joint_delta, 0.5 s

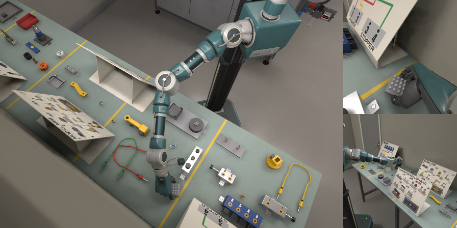R joints 42 63 -51 53 104 -38 -10, 596 -519 22, 9 32 -94, 97 -26 1, 33, tips 15 14 124, 16 79 126, 6 44 64, -10 41 57, -22 40 52. Torso joints 760. Base. Camera 722 -560 1076, -44 9 -89, 20 98 0

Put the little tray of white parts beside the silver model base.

R601563470578448422602485t501524495i501476495m500501499r499502498l500502499 B500500500
